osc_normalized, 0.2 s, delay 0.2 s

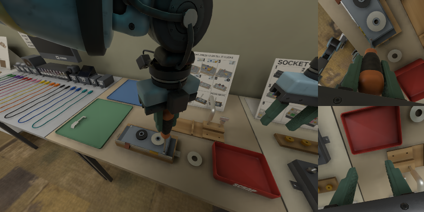R 387 -324 209, 0 0 -100, 35 94 0, 46. L 400 -32 208, 0 0 -100, 37 -93 0, 29. Base. Camera 223 -5 418, 76 -4 -65, -5 -100 0

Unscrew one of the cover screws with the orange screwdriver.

[0.000, 0.000, 0.000, 0.000, 0.000, 0.000, 0.15, 0.007, -0.003, 0.001, 0.000, -0.007, -0.673, 1.00, 0.000, 0.000, 0.000]
